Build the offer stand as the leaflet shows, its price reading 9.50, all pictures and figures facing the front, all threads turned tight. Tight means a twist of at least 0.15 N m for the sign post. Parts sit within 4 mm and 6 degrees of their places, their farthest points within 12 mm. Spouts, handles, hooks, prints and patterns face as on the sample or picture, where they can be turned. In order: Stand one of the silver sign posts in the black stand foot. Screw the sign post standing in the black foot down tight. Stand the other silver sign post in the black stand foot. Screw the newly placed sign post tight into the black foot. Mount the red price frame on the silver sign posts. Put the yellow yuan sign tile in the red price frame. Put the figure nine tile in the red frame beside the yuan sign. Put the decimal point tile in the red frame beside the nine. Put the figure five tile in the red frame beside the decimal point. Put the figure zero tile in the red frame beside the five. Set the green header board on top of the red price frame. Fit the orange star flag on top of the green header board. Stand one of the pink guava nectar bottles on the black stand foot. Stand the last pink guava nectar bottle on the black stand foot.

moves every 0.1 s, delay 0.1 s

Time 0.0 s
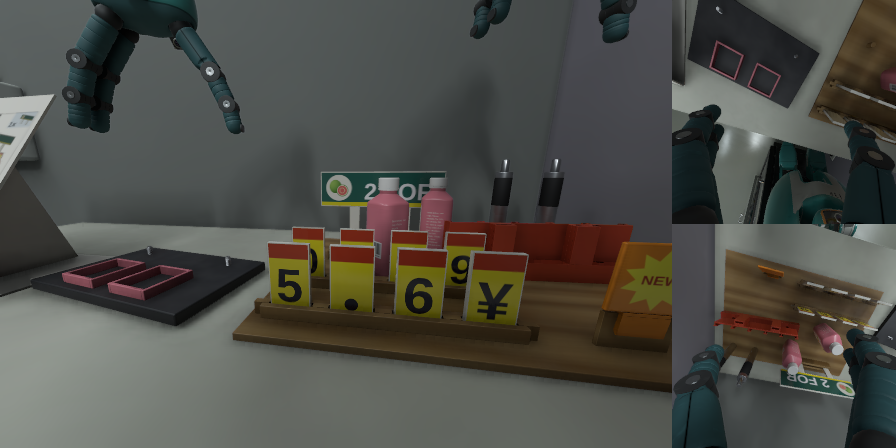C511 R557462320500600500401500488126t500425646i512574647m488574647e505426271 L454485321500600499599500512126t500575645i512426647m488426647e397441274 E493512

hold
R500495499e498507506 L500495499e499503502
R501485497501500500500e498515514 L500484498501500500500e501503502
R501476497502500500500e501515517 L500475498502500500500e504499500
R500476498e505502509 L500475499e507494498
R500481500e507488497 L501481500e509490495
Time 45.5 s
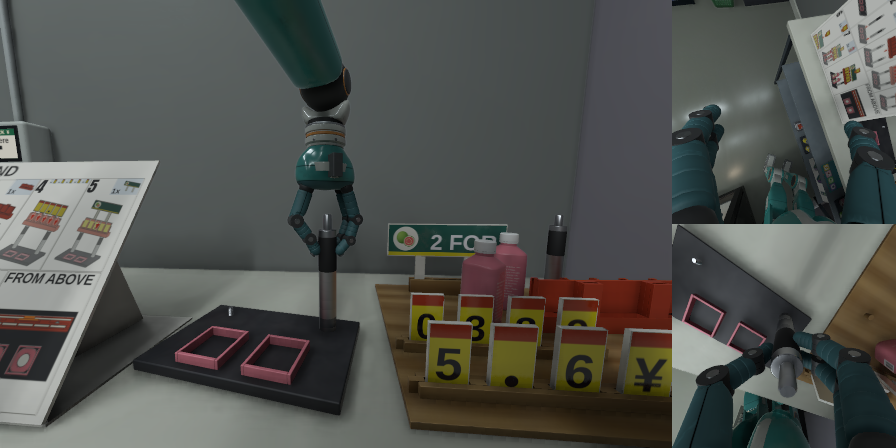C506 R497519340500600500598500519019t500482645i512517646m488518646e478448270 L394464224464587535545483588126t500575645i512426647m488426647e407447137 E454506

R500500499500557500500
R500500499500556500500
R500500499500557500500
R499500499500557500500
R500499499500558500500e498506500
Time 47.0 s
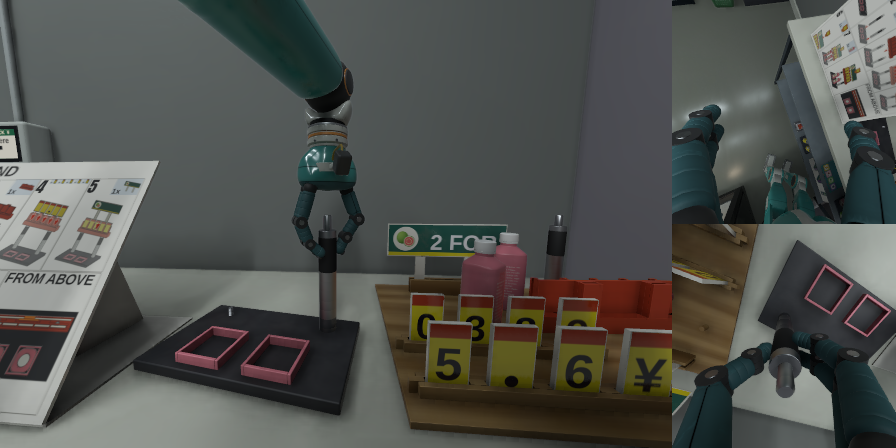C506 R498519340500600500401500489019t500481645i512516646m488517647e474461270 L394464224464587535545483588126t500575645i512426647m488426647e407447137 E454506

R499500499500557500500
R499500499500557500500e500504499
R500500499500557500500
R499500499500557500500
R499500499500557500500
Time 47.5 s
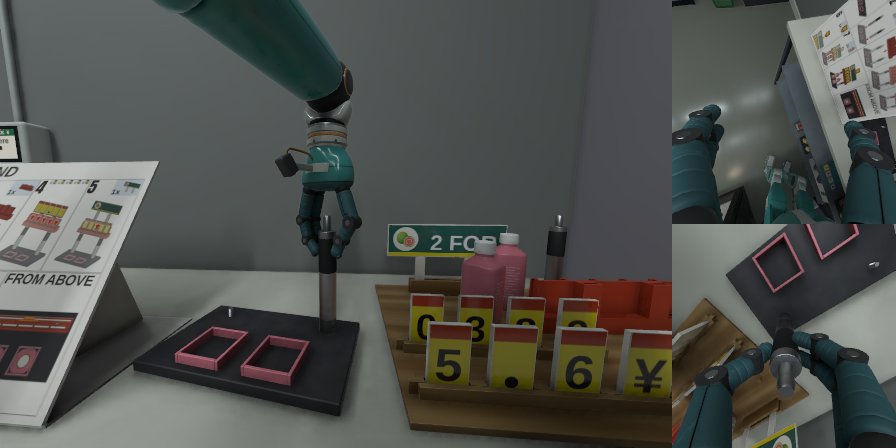C506 R498519340500600500443500582019t500481645i512516646m488517647e474465269 L394464224464587535545483588126t500575645i512426647m488426647e408447137 E454506

R499500499500553500500e499503500
R500500499500533500500
hold
hold
hold
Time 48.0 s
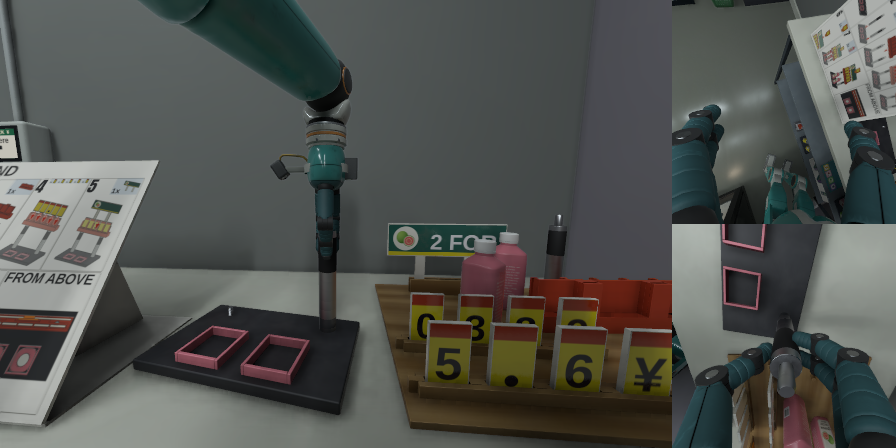C506 R497519340500600500501500600019t500481645i512517647m488517647e474466269 L394464224464587535545483588126t500575645i512426647m488426647e407447137 E454506

Rt500513495i500491497m500490496
R500500499499498500500t500504499i500497499m500496499
R500500499499497500500t500499500i500501500m500501500
R500500499500494500500t500498500i500502500m500502500
R500500499500476500500t500497500i500503500m500503500
R500500500500457500500t500496500i500503500m500504500
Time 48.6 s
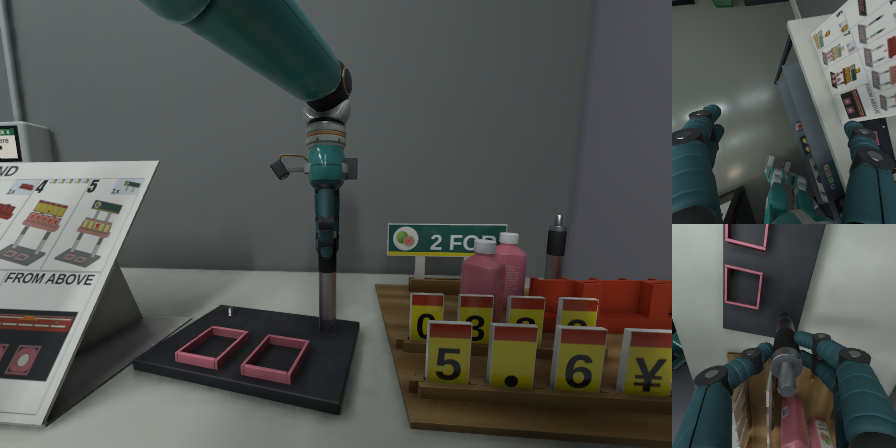C506 R497519340500600500492500600023t500480645i512520647m488520647e474466269 L394464224464587535545483588126t500575645i512426647m488426647e407447137 E454506

R501500500500447500500t500497500i500503500e501493501
R501500501500443500500t500499500i500502500
R500499501500442500500t500499500i500502500m500502500
R500500501500442500500m500501499e501493499
R500500501500442500500
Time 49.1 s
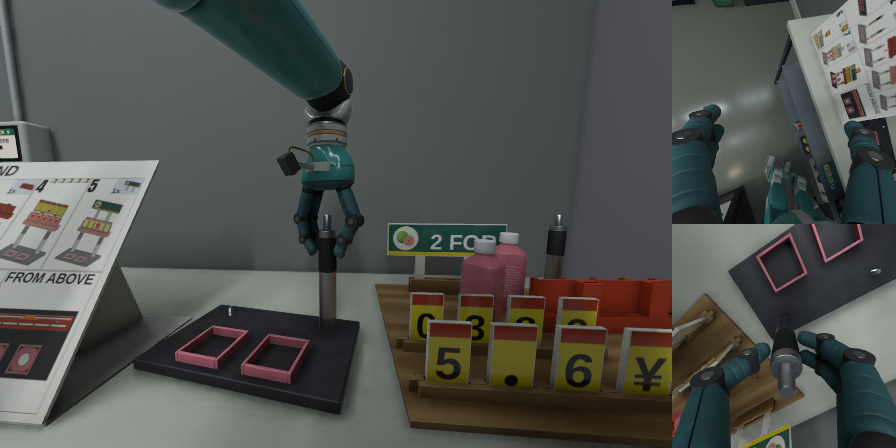C506 R498519340500600500411500546030t500477645i512523647m488524647e474462269 L394464224464587535545483588126t500575645i512426647m488426647e407447137 E454506

R500499501500442500500t500499500
R500500500500442500500e501493500
R500500501500443500500
R500500501500443500500
R499500500500443500500e502491500
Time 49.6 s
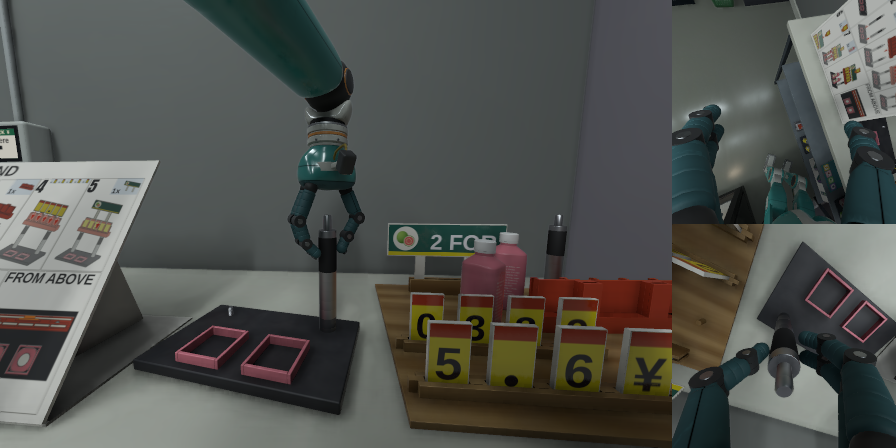C506 R498519340500600500413500451031t500476645i512523647m488524646e475459270 L394464224464587535545483588126t500575645i512426647m488426647e407447137 E454506

R499500500500442500500
R500500500500442500500
R500500500500442500500e502492499
R499500500501442500500
R499500500501442500500
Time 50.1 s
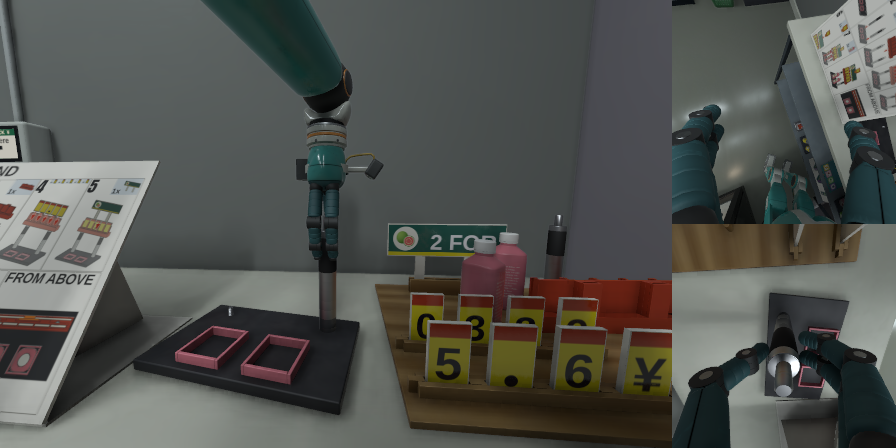C506 R497519340500600500513500401031t500475645i512523647m488524646e476455269 L394464224464587535545483588126t500575645i512426647m488426647e408447137 E454506

R499501499500442500500e502491500
R499499500500442500500
R500499499500443500500
R500499499500443500500e504488500
R500501499500442500500
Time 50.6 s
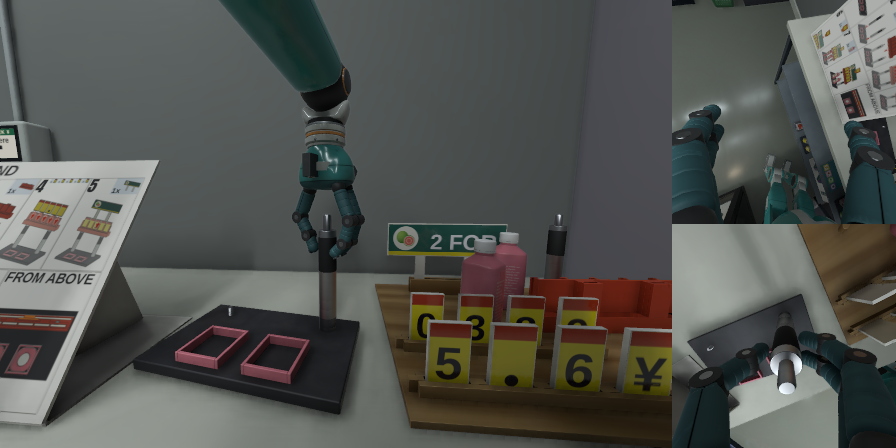C506 R497519340500600500594500465031t500475645i512523647m488524646e477449269 L394464224464587535545483588126t500575645i512426647m488426647e407447137 E454506

R500500500500441500500
R500500500500442500500
R500500500500443500500e505487501
R501500499500446500500
R500499499500466500500
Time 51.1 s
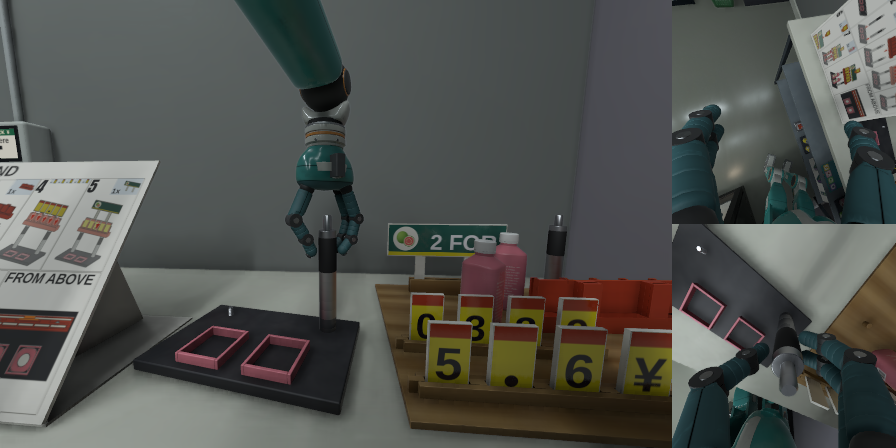C506 R497519340500600500575500566031t500475645i512523647m488524646e480443270 L394464224464587535545483588126t500575645i512426647m488426647e407447137 E454506

R500500499500488500500
R500500500
hold
Rt500504500i500495499m500496500
R500500500500501500500i500494499
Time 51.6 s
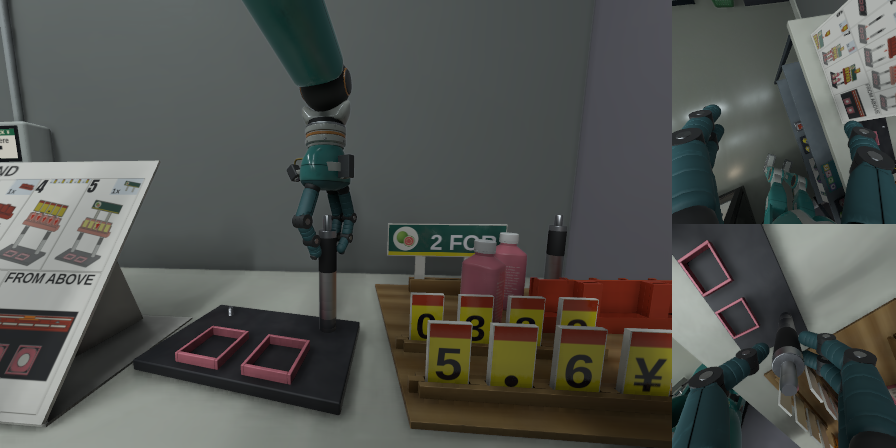C506 R497519340500600500560500580031t500476645i512523647m488524646e480442270 L394464224464587535545483588126t500575645i512426647m488426647e407447137 E454506

R500500500500502500500t500504500m500496500
R500500500500502500500t500504500i500500499m500496500
R499500500500502500500t500504500i500501500m500496500
R499500500500502500500t500504500m500501500
R500500500500503500500t500502499i500497499m500498499
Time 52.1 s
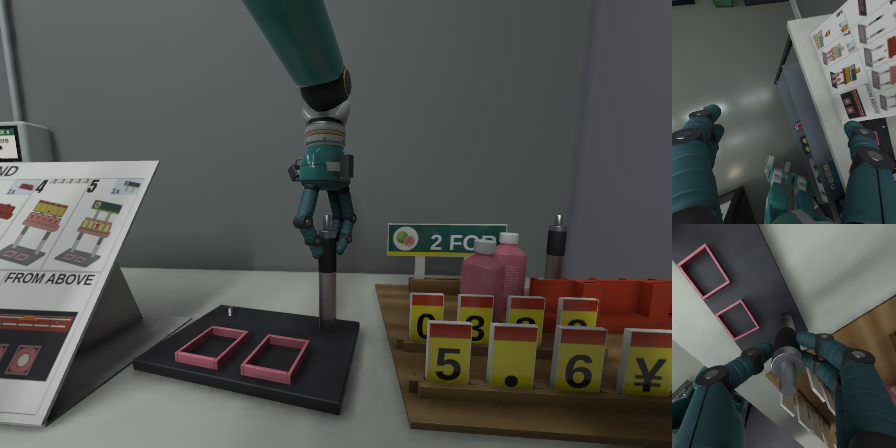C506 R497519340500600500562500578023t500481645i512521646m488520647e480443270 L394464224464587535545483588126t500575645i512426647m488426647e407447137 E454506

Rt500508497i500492498m500492497
R500500500500506500500t500514494i500488496m500486495
R500500500500525500500t500510496i500491498m500489497
R500500500500546500500t500510496
R500500500500555500500
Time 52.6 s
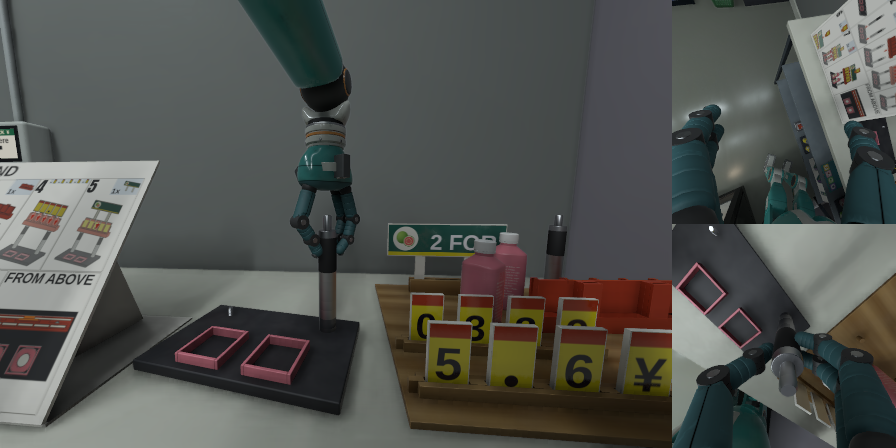C506 R497519340500600500587500549019t500483645i512519646m488519646e479445270 L394464224464587535545483588126t500575645i512426647m488426647e407447137 E454506

R500500500500557500500t500511495i500491497m500490497
R500500500500557500500t500510496i500492497e497509500
R500500500500558500500t500512495i500491497m500490497
R501500500499558500500t500514494i500490497m500488496
R500500499500492500500t500516494i500489497m500487496
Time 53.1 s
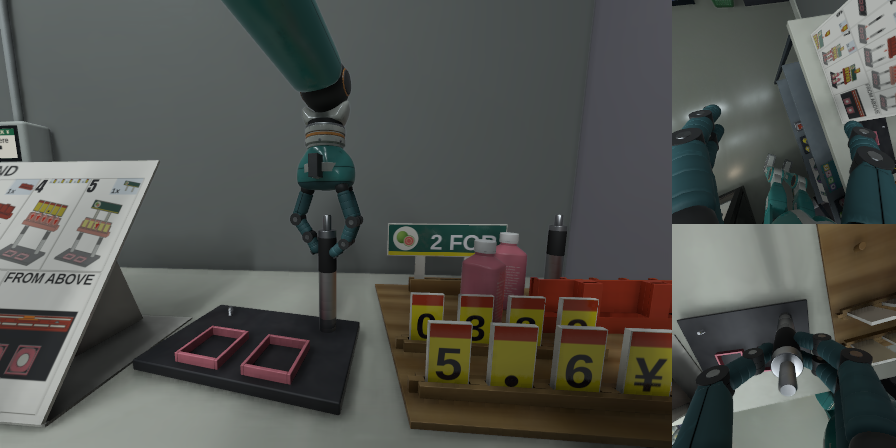C506 R497519341500600500585500447019t500482645i512518646m488518646e477451270 L394464224464587535545483588126t500575645i512426647m488426647e407447137 E454506

Rm500488496
Ri500489496m500489496
R500500501500498500500i500487495
hold
R500500501500501500500
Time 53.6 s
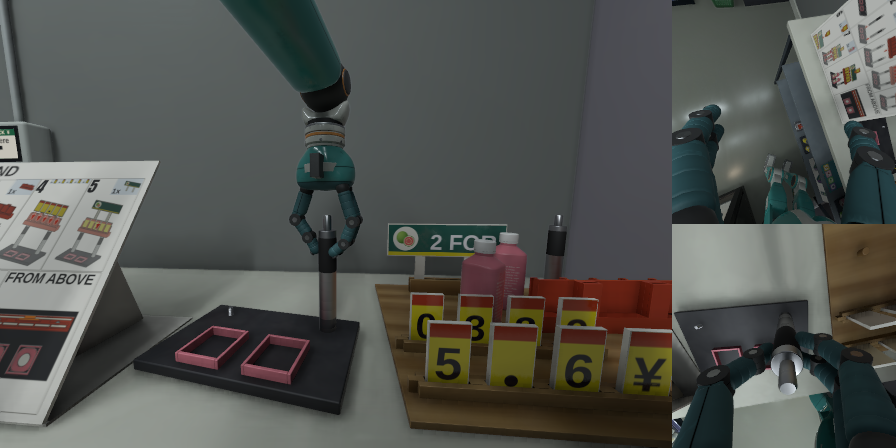C506 R497519340500600500596500473018t500483645i512519646m488517646e477451269 L394464224464587535545483588126t500575645i512426647m488426647e407447137 E454506

R501500501500505500500
R501500501500511500500
R501500501500514500500e501499502
R501500501500515500500
R501500501500516500500
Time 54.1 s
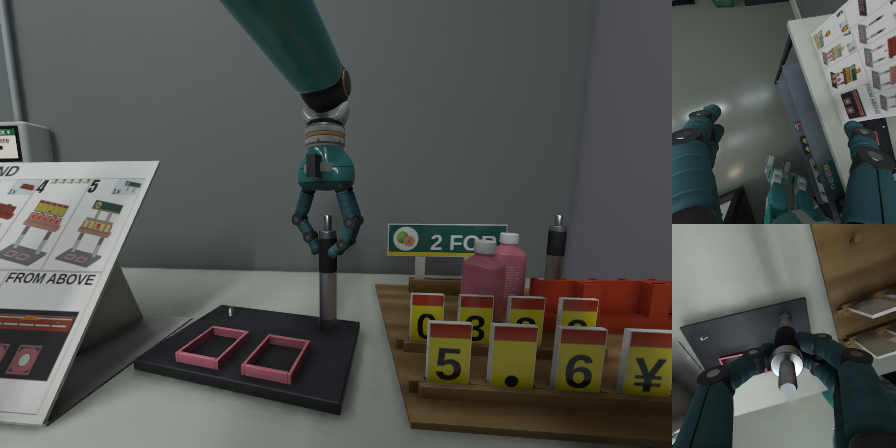C506 R497519340500600500590500457018t500483645i512519646m488517646e477451270 L394464224464587535545483588126t500575645i512426647m488426647e408447137 E454506

R501500501500516500500
R501500501500511500500t500516493i500489496
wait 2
Rt500513495i500492498m500490497
R500499500t500505498i500497499m500496499
Rt500499500i500501500m500501500
Rt500498500i500502500m500502500
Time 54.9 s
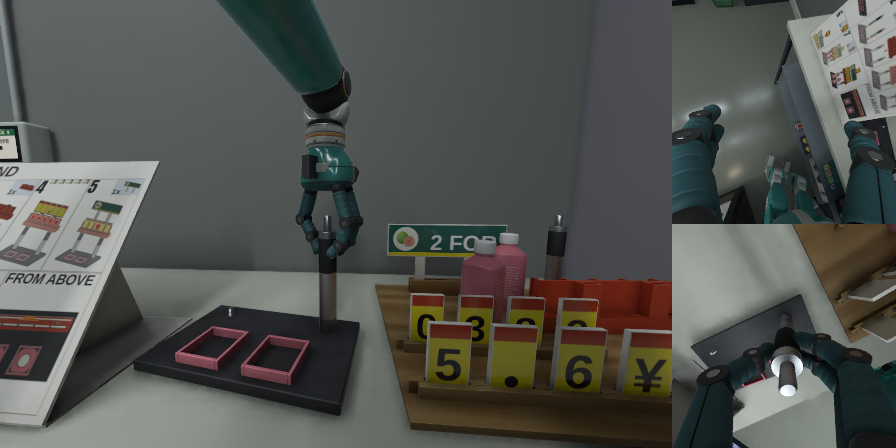C506 R497519341500600500581500442021t500481645i512519646m488520646e477452270 L394464224464587535545483588126t500575645i512426647m488426647e408447137 E454506

R500499499t500497500i500503500m500503500
R500497499t500496500i500504500m500504500
R500490500t500493500i500507500m500505500
R500481501i500505500
R500472500
R500469500
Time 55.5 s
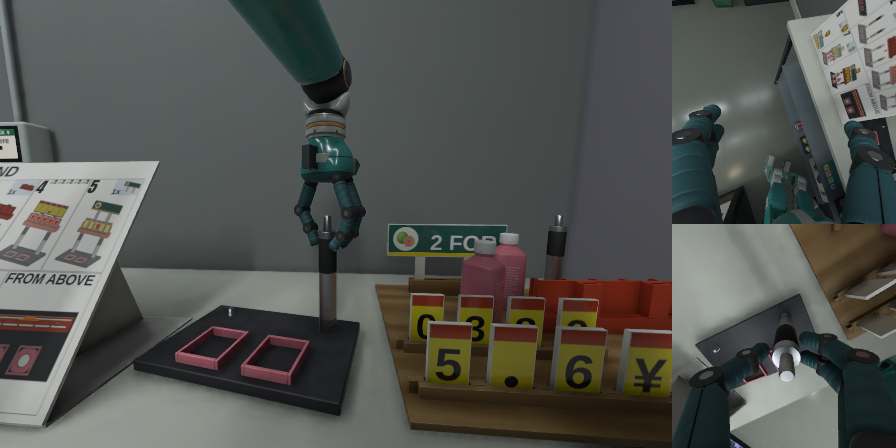C506 R497513341500600500581500441034t500474645i512526646m488525646e478448269 L394464224464587535545483588126t500575645i512426647m488426647e408447137 E454506

R500474500m500501500
R500482500
R500491500
hold
R500500500
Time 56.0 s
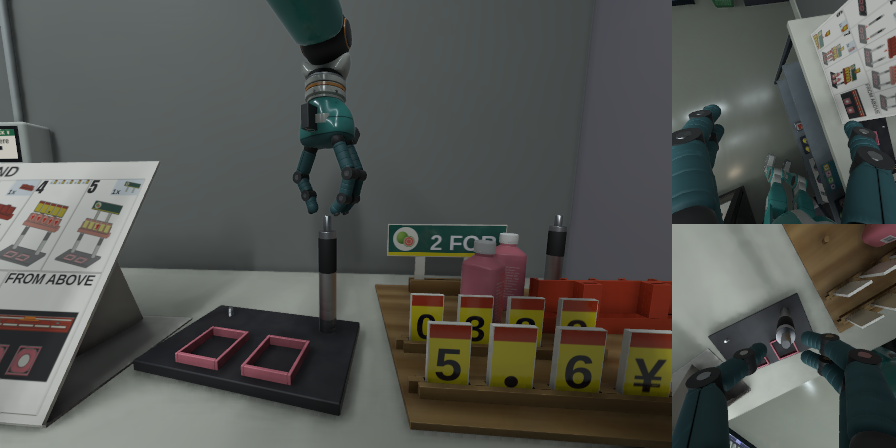C506 R497502341500600500581500441036t500473645i512526646m488526646e479445268 L394464224464587535545483588126t500575645i512426647m488426647e407447137 E454506

hold
R501499501t500497500i500503500m500503500
R508497505500502500500
R518495511500505500500
R533493519500510500500e509488526
R546492524500515500500e514486536
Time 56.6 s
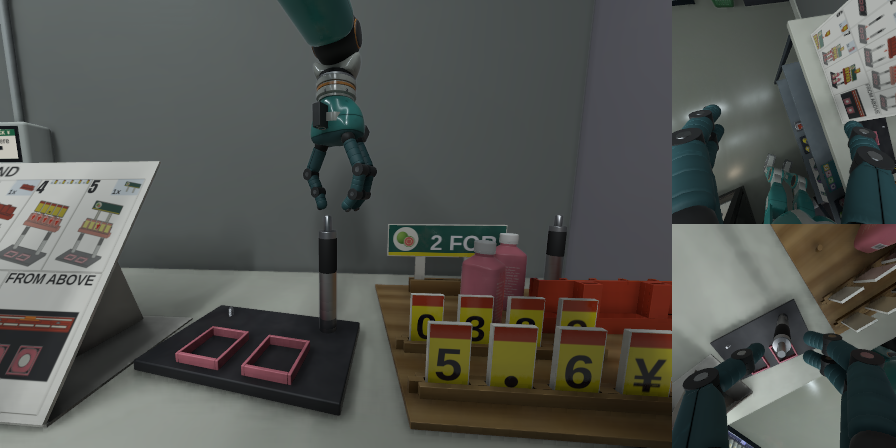C506 R503501344500600500578500437041t500470645i512529646m488529647e480443272 L394464224464587535545483588126t500575645i512426647m488426647e408447137 E454506

R556493525500519500500e517489542
R561494524500522500500e520491543
R562499521500525499500e521496544
R563501519500527499500e524498543
R564503517500529499500
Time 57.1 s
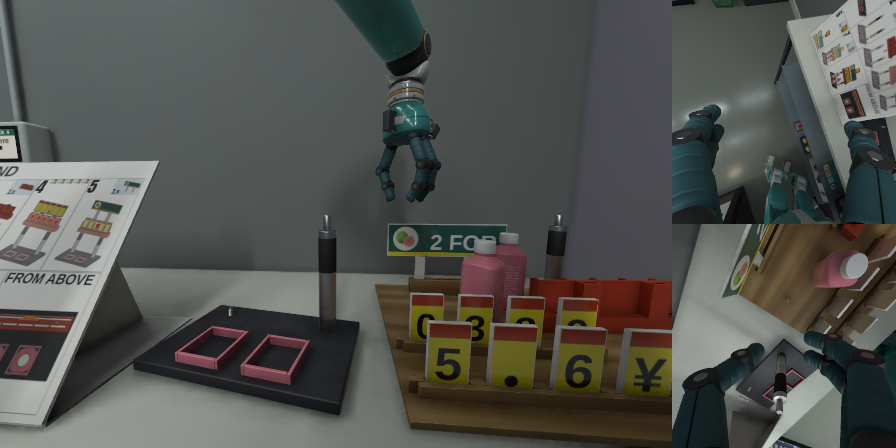C506 R534498356500600500546500411042t500470645i512529646m488529647e490437294 L394464224464587535545483588126t500575645i512426647m488426647e407447137 E454506

R564502515501531500500
R565504513501531500500
R565504513501531499500
R565504512500531499500
R564504512500530500500
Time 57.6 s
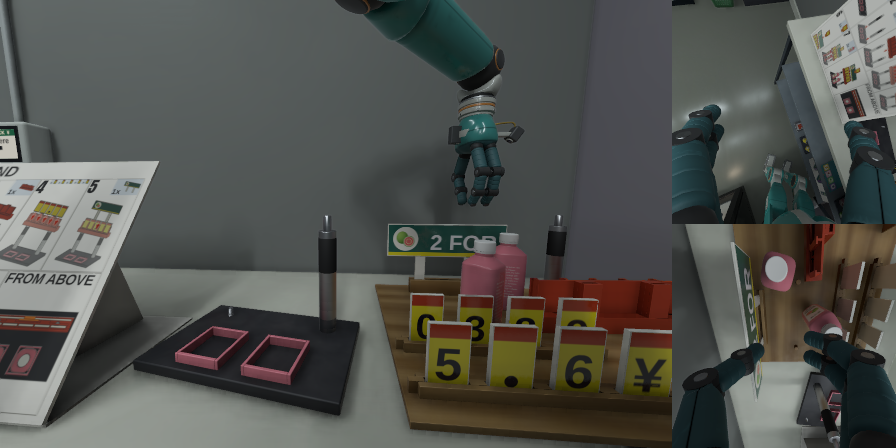C506 R570500364500600500489500401042t500470645i512529646m488529647e508439317 L394464224464587535545483588126t500575645i512426647m488426647e408447137 E454506

R563503513501528500500
R564502512501526499500
R564501512500524499500
R559501513500520500500
R552500511501516500500
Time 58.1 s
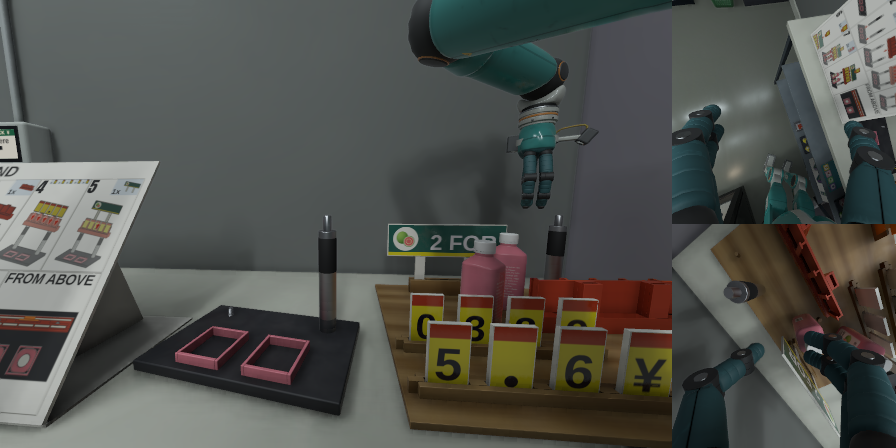C506 R608502371499600499440499420042t500470645i512529646m488529647e544445335 L394464224464587535545483588126t500575645i512426647m488426647e408447137 E454506

R541499509501512499500
R529499506501508499500
R517500504501504500500
R508500502
hold
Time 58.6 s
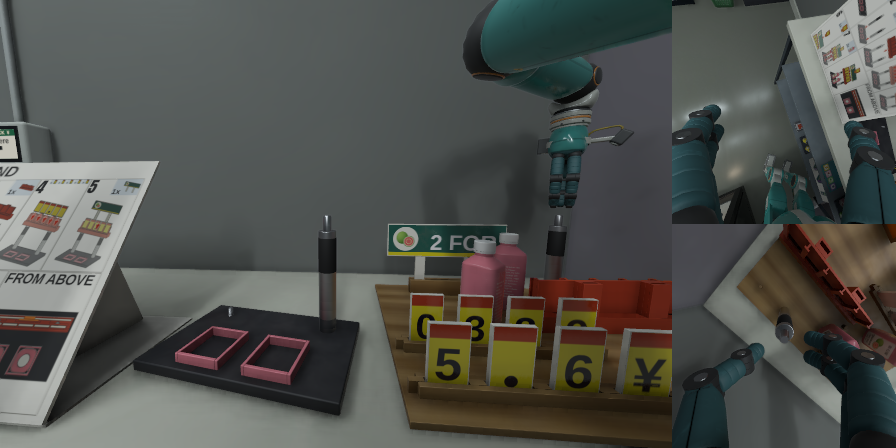C506 R622501374500600500430500429042t500470645i512529646m488529647e558447337 L394464224464587535545483588126t500575645i512426647m488426647e407447137 E454506

hold
hold
hold
R499508500
R499516500
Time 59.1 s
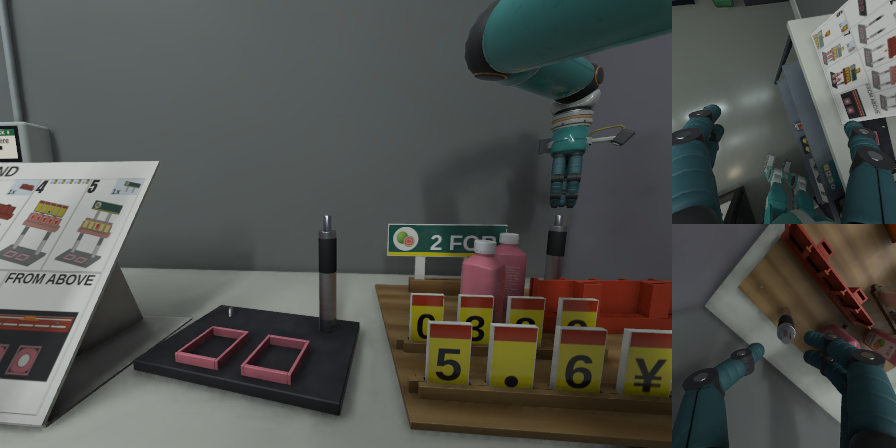C506 R622502374500600500430500429042t500470645i512529646m488529647e558447337 L394464224464587535545483588126t500575645i512426647m488426647e407447137 E454506

R500524500
R500528500
R500529500500501500500
R500527499
R499521499501500500500
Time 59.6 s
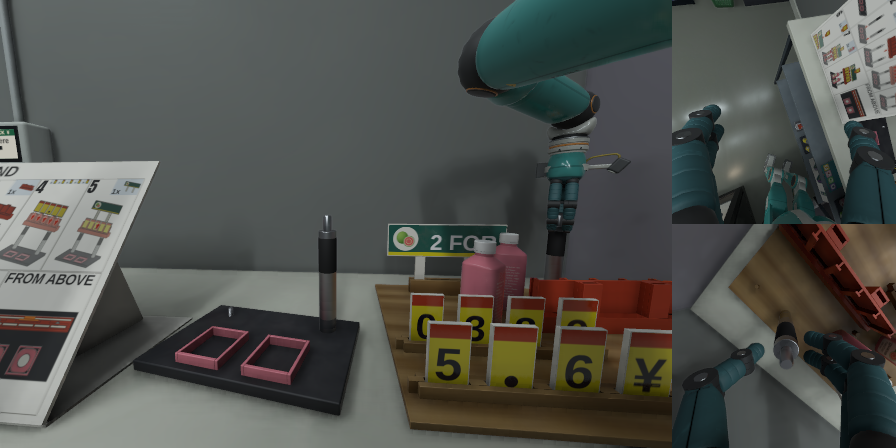C506 R622516374500600500429500429042t500470645i512529646m488529647e557452338 L394464224464587535545483588126t500575645i512426647m488426647e407447137 E454506

R499513500
R500506500
R500502500
hold
R500500500
Rt500504500i500497500m500496500
R500500501t500505500i500496500m500495500
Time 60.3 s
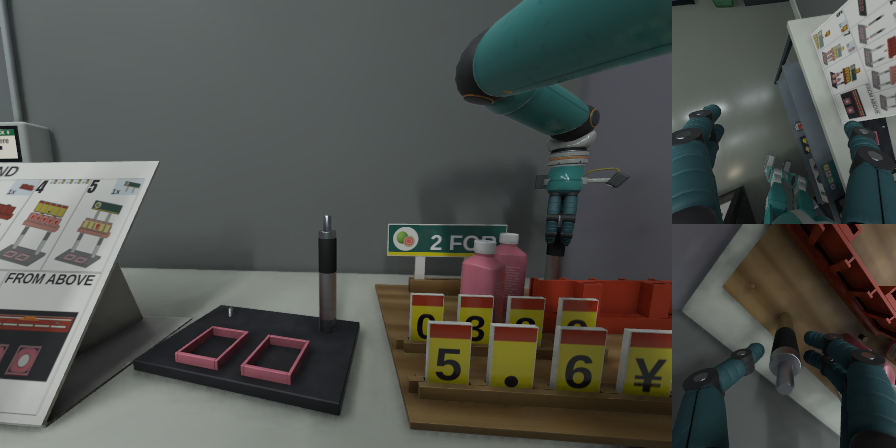C506 R622521374499600501430500429042t500470645i512529646m488529647e557455339 L394464224464587535545483588126t500575645i512426647m488426647e408447137 E454506

hold
Rt500505500i500496500m500495500
Rt500505500i500496500m500495500
Ri500496500m500495500
Rt500505500i500496500m500495500
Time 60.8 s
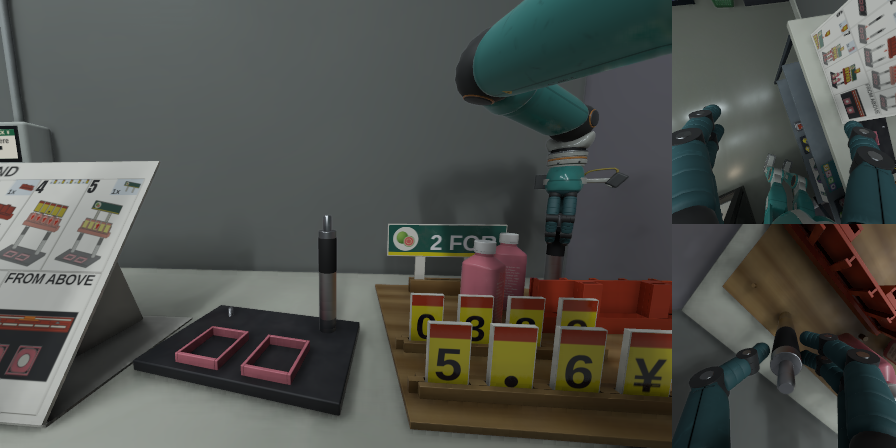C506 R622521375499600501430500429029t500477645i512524646m488522647e557455339 L394464224464587535545483588126t500575645i512426647m488426647e407447137 E454506

Rt500504500i500496500m500495500
Rt500505500i500496500m500498500
Rt500499500i500496501m500501500
Ri500496501
Rt500504499i500499500m500496499
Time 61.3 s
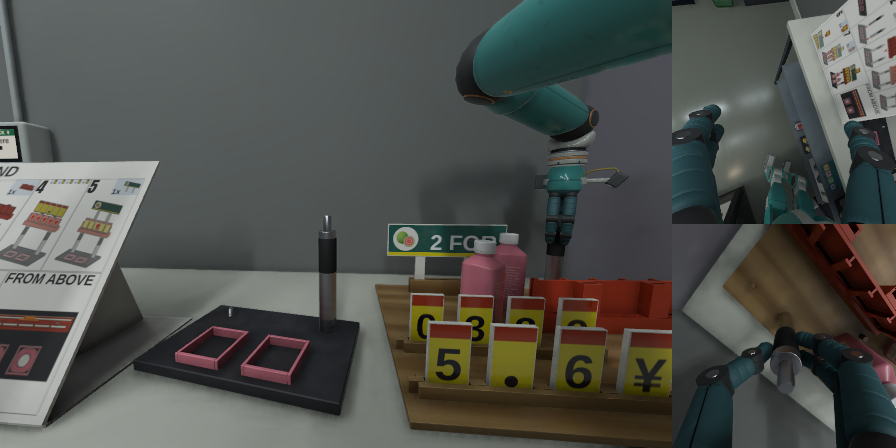C506 R622521375500600501430500429023t500480646i512519647m488520647e557455339 L394464224464587535545483588126t500575645i512426647m488426647e408447137 E454506

Rt500511497i500496498m500491498
Rt500512496i500496497
R501499501t500512496i500493497m500491497
R500492500
R500481499m500490497
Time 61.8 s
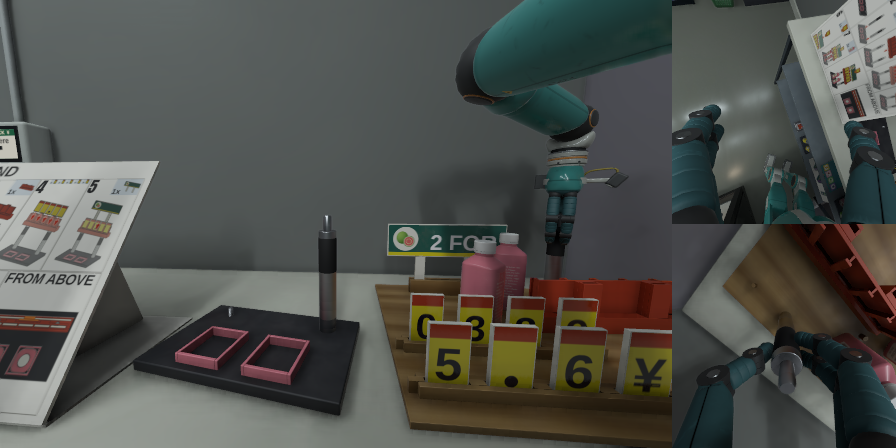C506 R622521375499600501430500429020t500482645i512518646m488519647e557454339 L394464224464587535545483588126t500575645i512426647m488426647e407447137 E454506

R496467497500495500500t500512495i500491497m500489496
R491456495500489500500t500514494i500490496m500488495
R482448490499483500500i500489496m500487495
R473444486499478500500
R465445485500472500500
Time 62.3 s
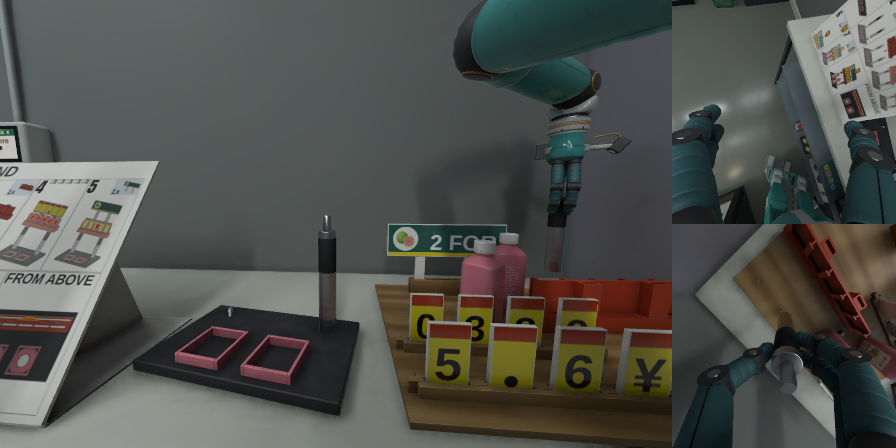C506 R616499371499600501445500417019t500483645i512518646m488519647e549442335 L394464224464587535545483588126t500575645i512426647m488426647e407447137 E454506

R459452485500469500500
R455459486499468500500
R453467488499468500500
R450474490499467500500
R448480491499467500500e463482471
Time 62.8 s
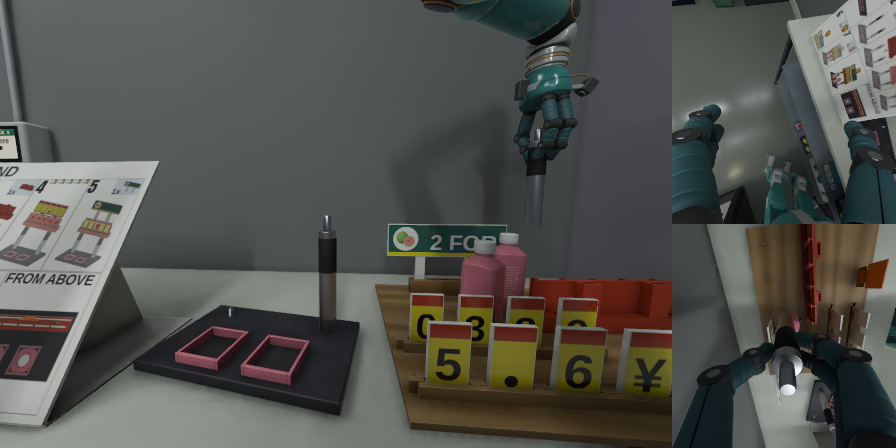C506 R593476364499600501500501400019t500483645i512518646m488519647e529429323 L394464224464587535545483588126t500575645i512426647m488426647e407447137 E454506

R447486492499466500500
R446490492499466500500
R447494493499466501500
R449498495499466501500
R450502496500466500500
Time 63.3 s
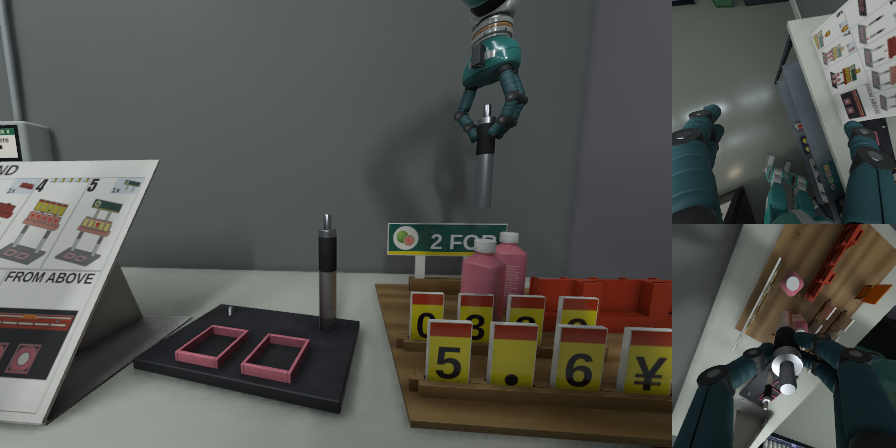C506 R567470360499600500555500417019t500483645i512518646m488519647e514423310 L394464224464587535545483588126t500575645i512426647m488426647e407447137 E454506

R450505496500467500500
R449506496500467500500
R448509497500467500500
R448511497499467501500
R449512497499467501500
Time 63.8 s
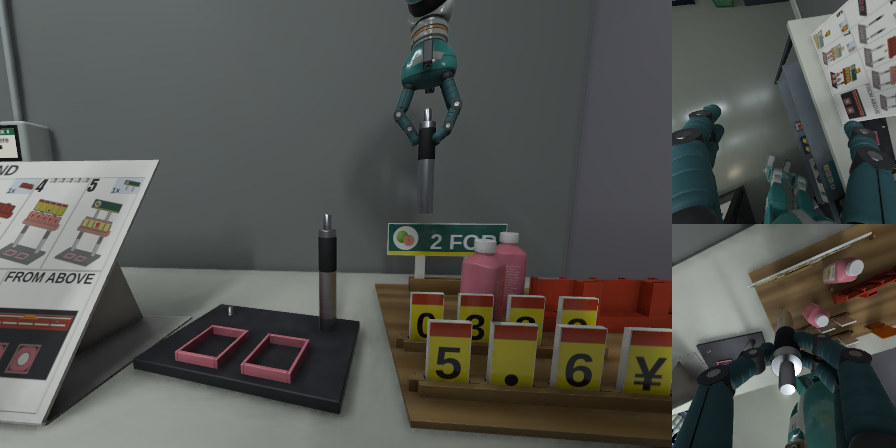C506 R536474358500600499596499473019t500483645i512518646m488519647e499424293 L394464224464587535545483588126t500575645i512426647m488426647e407447137 E454506

R451513497500466501500
R451515497501466501500
R450516497500467501500
R449517497500467500500e491505487
R447519497500466500500
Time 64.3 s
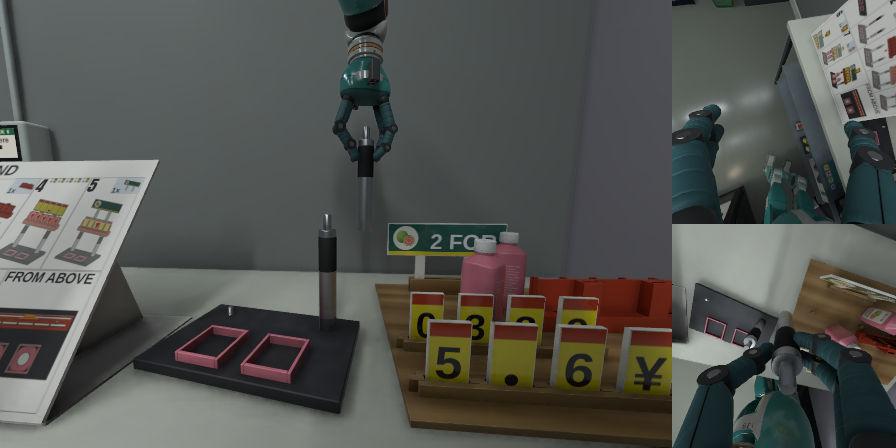C506 R508482357500600499593500536019t500483645i512518646m488519647e492428284 L394464224464587535545483588126t500575645i512426647m488426647e407447137 E454506

R445520497500467501500
R443523496500468501500
R442523495500468501500e485522495
R441523493500470501500e484527497
R441522492500474501500e484531498
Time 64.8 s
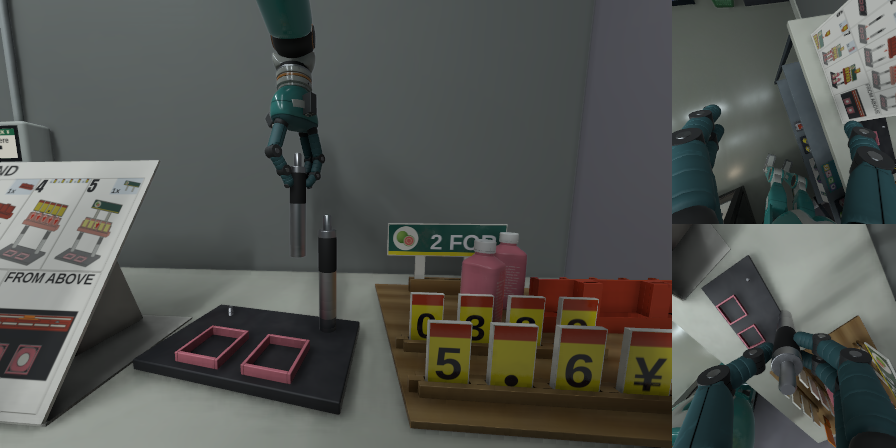C506 R477494355501600499554500584019t500483645i512518646m488519647e484438281 L394464224464587535545483588126t500575645i512426647m488426647e407447137 E454506

R448517491500479501500e488526499
R458516491500484500500e492518502
R471508494500490501500
R482505496500494501500
R492502498e498507500
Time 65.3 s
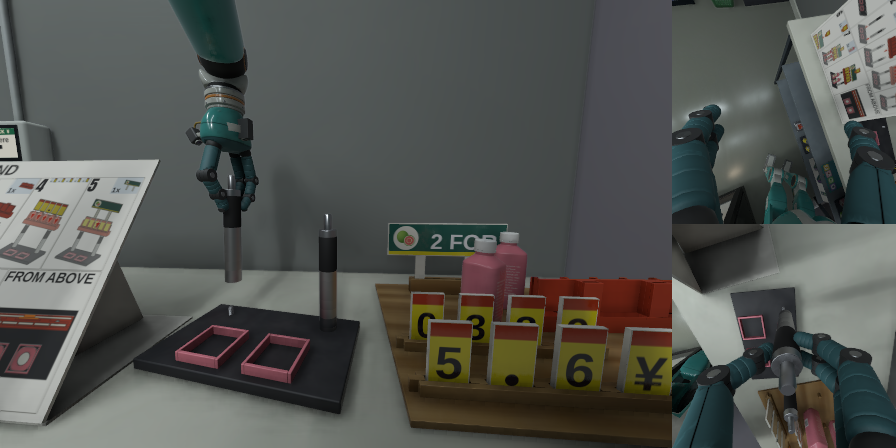C506 R455502351501600500526500597019t500483645i512518646m488519647e481446282 L394464224464587535545483588126t500575645i512426647m488426647e407447137 E454506

R497500499
hold
hold
R501505501500500501500
R502512500
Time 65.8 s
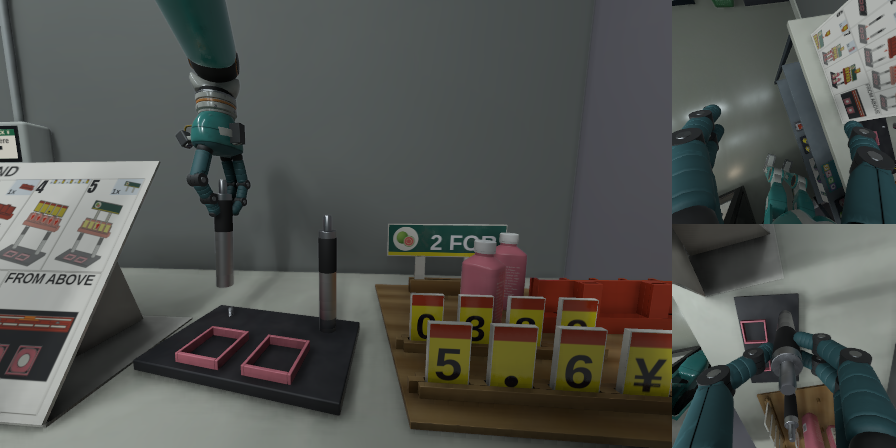C506 R453504350500600500524500597019t500483645i512518646m488519647e480449282 L394464224464587535545483588126t500575645i512426647m488426647e408447137 E454506

R503518499
R502519500501500500500
R502515500
R501510500
R501505500
